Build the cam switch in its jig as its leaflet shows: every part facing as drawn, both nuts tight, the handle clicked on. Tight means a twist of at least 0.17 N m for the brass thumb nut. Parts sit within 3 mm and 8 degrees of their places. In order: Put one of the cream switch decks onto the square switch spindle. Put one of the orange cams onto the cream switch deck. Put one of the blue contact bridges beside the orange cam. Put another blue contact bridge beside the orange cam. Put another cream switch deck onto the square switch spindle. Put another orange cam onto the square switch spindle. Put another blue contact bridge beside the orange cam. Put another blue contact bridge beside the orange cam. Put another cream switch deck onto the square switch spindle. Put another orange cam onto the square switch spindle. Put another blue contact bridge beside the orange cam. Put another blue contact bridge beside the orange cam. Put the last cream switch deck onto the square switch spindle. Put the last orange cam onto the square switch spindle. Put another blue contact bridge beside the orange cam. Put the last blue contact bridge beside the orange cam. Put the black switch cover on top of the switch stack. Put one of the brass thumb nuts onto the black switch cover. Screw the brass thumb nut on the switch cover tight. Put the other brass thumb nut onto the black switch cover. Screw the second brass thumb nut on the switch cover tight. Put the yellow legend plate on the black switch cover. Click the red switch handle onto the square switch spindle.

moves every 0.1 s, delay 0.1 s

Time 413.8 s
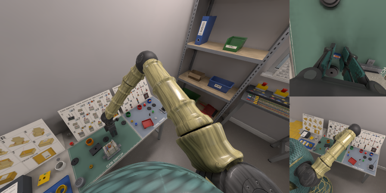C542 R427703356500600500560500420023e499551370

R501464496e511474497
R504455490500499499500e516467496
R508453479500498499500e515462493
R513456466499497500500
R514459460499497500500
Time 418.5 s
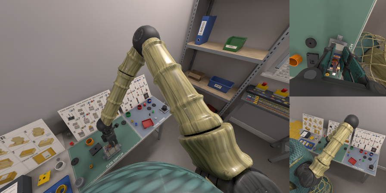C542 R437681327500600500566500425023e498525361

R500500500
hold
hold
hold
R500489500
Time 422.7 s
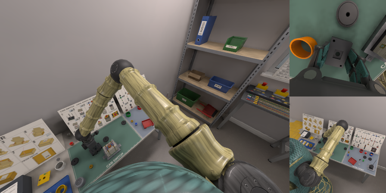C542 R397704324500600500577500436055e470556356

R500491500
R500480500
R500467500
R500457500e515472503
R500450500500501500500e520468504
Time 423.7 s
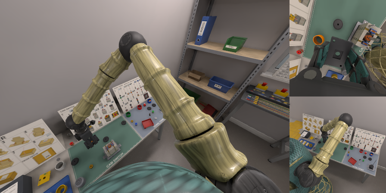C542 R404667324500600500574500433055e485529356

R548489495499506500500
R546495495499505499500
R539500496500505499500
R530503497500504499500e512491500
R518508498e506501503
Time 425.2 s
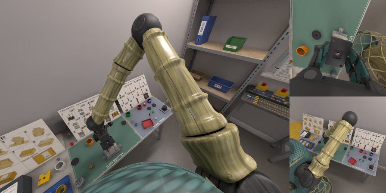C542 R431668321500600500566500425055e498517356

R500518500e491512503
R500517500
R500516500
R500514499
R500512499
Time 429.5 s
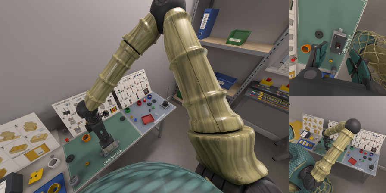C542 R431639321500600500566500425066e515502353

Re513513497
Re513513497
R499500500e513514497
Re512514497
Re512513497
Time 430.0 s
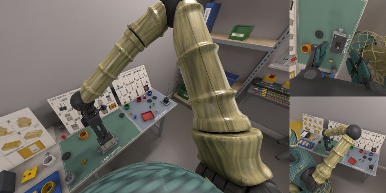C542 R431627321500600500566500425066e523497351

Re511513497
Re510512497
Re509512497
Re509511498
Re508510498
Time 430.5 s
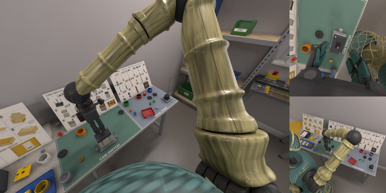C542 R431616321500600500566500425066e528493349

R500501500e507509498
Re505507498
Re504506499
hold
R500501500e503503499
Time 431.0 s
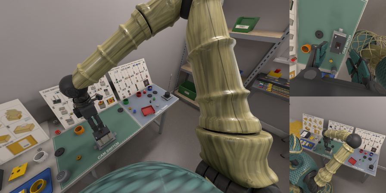C542 R431609321500600500566500425066e532492348

R499501500500500501500
hold
hold
hold
hold
B498500509
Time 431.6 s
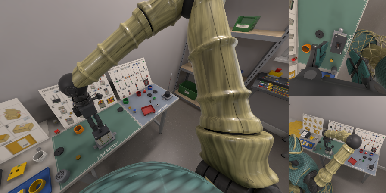C542 R431608321499600500566500425066e532491348

B493500524
B489500541
R499499498 B485499555
R499500499 B483499562
R499500499 B483499564
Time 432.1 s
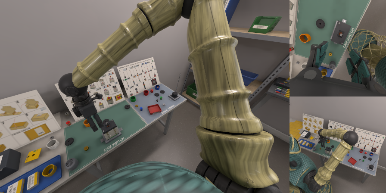C542 R431608321499600500566500425066e533491348

B484499559
B487499548
R501500500 B491500532
B495500514
R502500501
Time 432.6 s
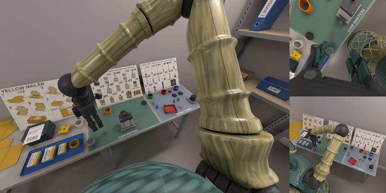C542 R431608321500600500566500425066e532491348

hold
hold
hold
R498507504500493500472 B500500500
R497516510500484500500
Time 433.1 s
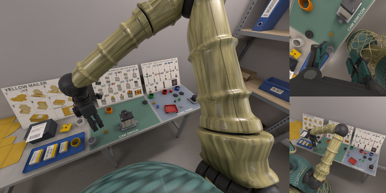C542 R431608321500600500566500425066e533491348

R495528517500473500500
R493536522500466500500e493539529
R493543522500466500500e491543529
R494546519501470501500e489540524
R496543511501481501500e487530516
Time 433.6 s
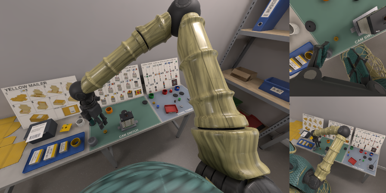C542 R428624330501600499594499467047e529508360

R498537504501492501500e487520509
R500528501e490513505
R500518499
R500508499500500500500
hold
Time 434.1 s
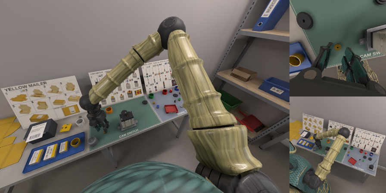C542 R427643333500600500599500484038e523519365

hold
hold
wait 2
R500507501500500500492
R499515502
R499519502
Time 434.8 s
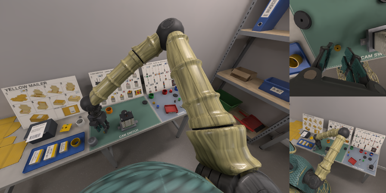C542 R427645334500600500599500484032e522520366

R500519501e493511504
R500516500e494510503
R500512499e495507502
R500506499
hold
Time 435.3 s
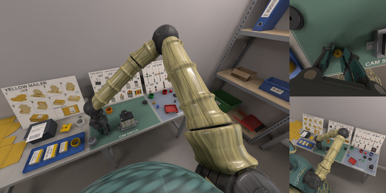C542 R427654334500600500599500484030e519526368

R500500500
R500500500500500500482
hold
hold
hold
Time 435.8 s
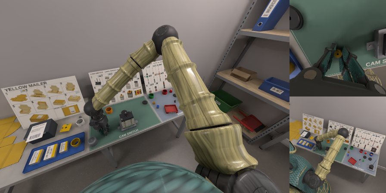C542 R427654334500600500599500485021e518526368

hold
hold
R500489500
R500478500
R503465501e517482495
R509458502500499500500e526480495
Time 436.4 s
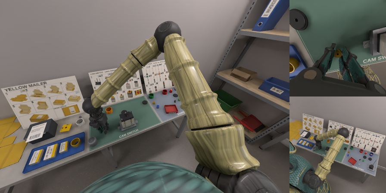C542 R427648334500600500599500484020e520523367

R523457506500498500500e540479495
R536460509500497499500e553481496
R543463511500497499500e558484495
R544464511500497499500e561486493
R543464510499496499500
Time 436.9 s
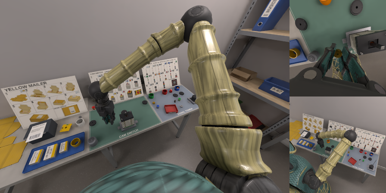C542 R444625338499600501599501489020e544512363

R543465511499496499500
R539470510500497499500
R533478508500498499500e544499490
R525492506500498499500
R519505505500498499500
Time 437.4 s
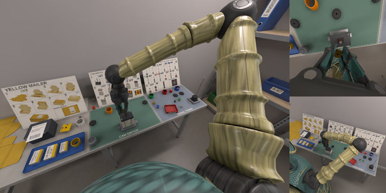C542 R465609343499600500600501495020e575508357

R511513503
R504514501
R501509500
hold
hold
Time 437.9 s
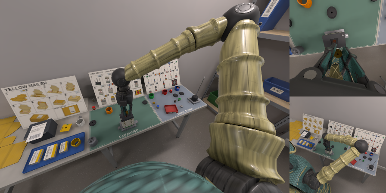C542 R469615344500600500600500496020e579510357

hold
hold
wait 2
R500500508
R501500516
R502501522e508509503
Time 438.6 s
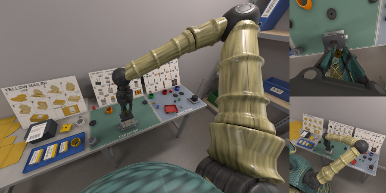C542 R470615347500600500600500496020e580511357

R502501525e508511504
R502503520e505508503
R501506513
R500511505
R500515501
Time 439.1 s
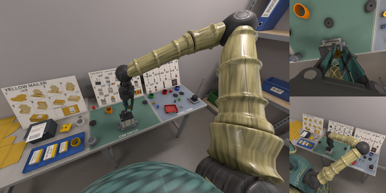C542 R471617357500600500600500496020e583515359

R500515500
R500511499
R500506499
hold
hold
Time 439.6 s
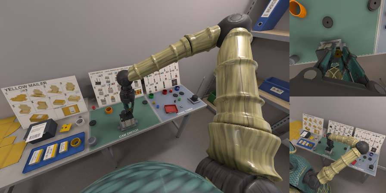C542 R471623357500600500600500496020e581517361

hold
R500500499
R500502500
R499503500
R499504500
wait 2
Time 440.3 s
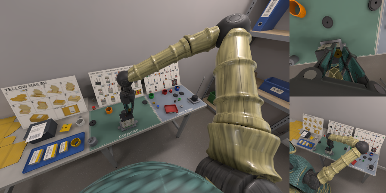C542 R470624357500600500600500496020e580517361

hold
R500502499
R500503499500503500500
R500502500500521500500e498497499
R500500500500541500500
R500500500500551500500e492484493
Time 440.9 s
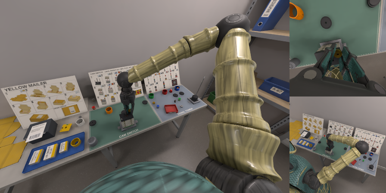C542 R471625357500600500598500482020e580517361

R500500500500552499500
R500499500500551499500e490482492
R500500500500548499514
R500499500500529500511
R499499500500510500500
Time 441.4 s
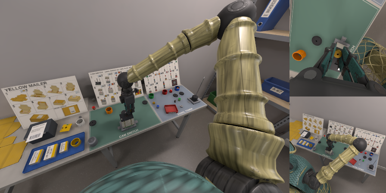C542 R471626357500600500542500409025e575507357

hold
R500500500499496500500
R501500501500478500500e508512505
R503500503500459500500
R503500504500450500500e513521509
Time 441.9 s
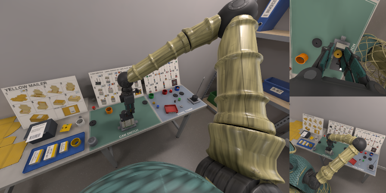C542 R471625357500600500547500412031e576508357

R501500506500449500500e512521510
R498501504500449500500e508520510
R496500502500448501500e505516508
R496500500500449501500e503513506
R496500499500450501500e502514506
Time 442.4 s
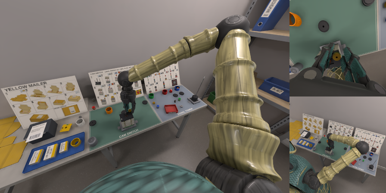C542 R471625359500600500599500490031e581519362

R496500499500449501500e502514506
R496500498500448501500e501514506
R496500497501449500500e501515507
R497500496501449500500e501514506
R498500497500469500488e501507503
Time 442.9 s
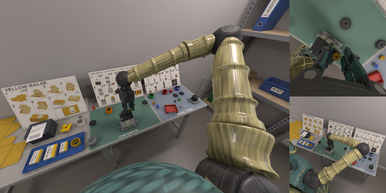C542 R469625359500600500564500577031e581526365

R500500500499510500500
R502500503500541500500e500490496
R502500503500551500500
R503500503500552500500e499487494
R504499502500552499494
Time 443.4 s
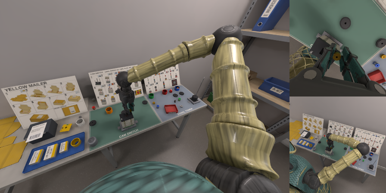C542 R469626359500600500580500560023e581525365

R504499501500552499500e498486493
R504499500500552499500e498486493
R505499499500552499500e497483492
R504499498500552499500e495483492
R504499498500552499500e494482491
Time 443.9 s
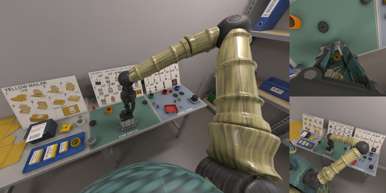C542 R471625359499600500594501465023e581517361

R503499497500551499500e492481491
R503499496500552499500
R502499495499552499500e489479489
R501499495499551499500e488480489
R500499496499552499500e485478488
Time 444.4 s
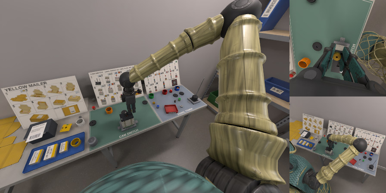C542 R473626357499600500522500402023e576506355

R499499496500553499500e482476487
R498499496500553499500e480475485
R498499496500553500514e477474483
R499499498500525500508e489487491
R501499501500481500500
